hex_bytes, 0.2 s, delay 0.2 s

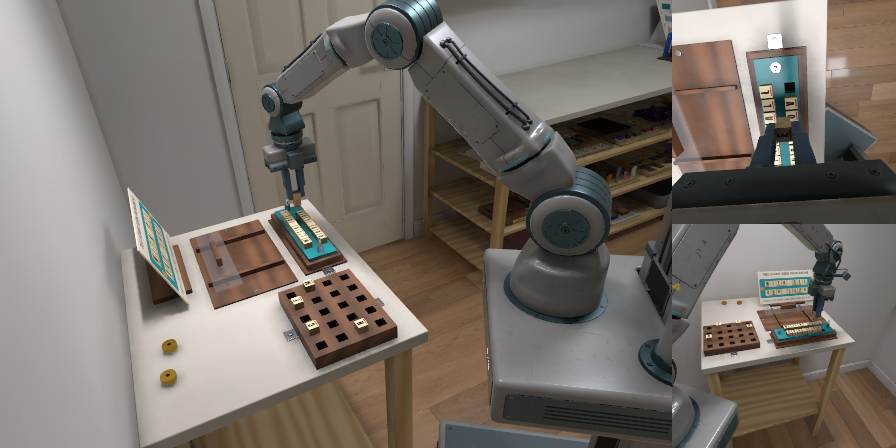R -138 503 1006, 0 100 0, 91 0 41, 18. Base. Camera 615, -4 51 86, 100 8 0

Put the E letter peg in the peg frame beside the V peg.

83581989A800800800FFF800800800
